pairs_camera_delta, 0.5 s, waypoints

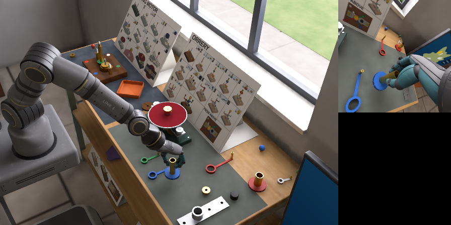R 13 168 1237, 0 75 67, 100 6 -7, 14, tips 13 24 104, 20 51 105, 5 50 106. Base. Camera 1043, 0 -75 -66

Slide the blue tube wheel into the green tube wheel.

position x=-56 y=-123 z=+45 rotation rx=-0.1 ry=-10.1 rz=-8.8 grip=-14 thumb thumb_x=+0 thumb_y=+12 thumb_z=-3 index index_x=-1 index_y=-5 index_z=-2 middle middle_x=+0 middle_y=-7 middle_z=-3 | base forward=+0 left=+0 turn_left=+0.0
